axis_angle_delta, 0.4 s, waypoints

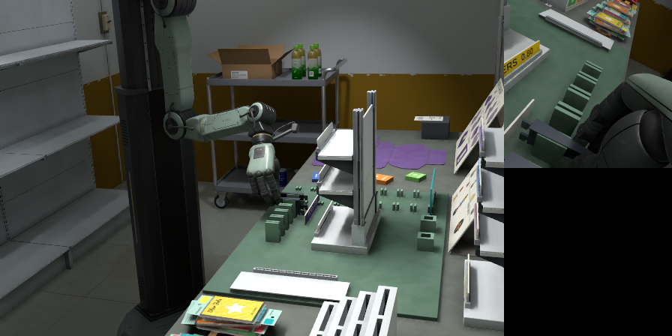R 522 41 64, 18 13 -97, 59 -81 0, 1, tips 20 44 149, 31 64 151, 9 64 150, -13 48 80. Base. Camera 1916 -995 705, -79 54 -30, 58 81 -5

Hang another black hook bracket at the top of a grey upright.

position: 0.0 0.0 3.3; gripper: 0.0; thumb: 0.1 1.4 -0.5; index: -0.2 -0.6 -0.3; middle: -0.1 -0.6 -0.4; ring: 0.0 0.0 -0.5
base: 0.0 0.0 0.0
